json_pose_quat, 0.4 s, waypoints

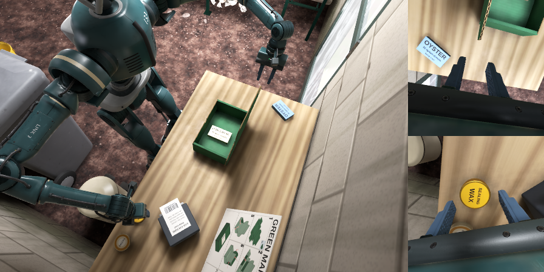R 300 -479 841, 2 1 -100, 87 49 2, 75. L 541 221 1006, 0 -26 -97, -100 1 0, 36. Base. Camera 586 -478 1783, -19 40 -90, 91 42 0
{"right": {"position": [0.300, -0.479, 0.841], "rotation": [0.003, 0.506, 0.863, 0.009], "gripper": 0.075}, "left": {"position": [0.541, 0.221, 1.006], "rotation": [0.092, 0.698, -0.704, 0.092], "gripper": 0.036}, "base": [0.000, 0.000, 0.000]}

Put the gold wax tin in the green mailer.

{"right": {"position": [0.300, -0.479, 0.816], "rotation": [0.005, 0.505, 0.863, 0.009]}}
